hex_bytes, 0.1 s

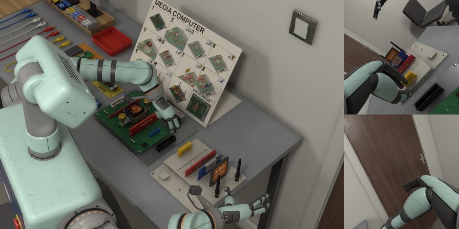R 194 1049 740, 34 34 87, 94 -11 -33, 81, tips 13 -10 103, 18 89 104, 3 90 105. L 2 1222 1112, 16 99 -6, -68 15 72, 13, tips 12 -27 104, 18 -52 105, 3 -52 105. Base. Camera 1306, 1 72 69, 100 -1 0

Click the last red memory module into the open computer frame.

7FE8027FD8008008000008008008008008008008008008007FB6EB82685C7CB7F0D7C800800800800800800800800800800800800
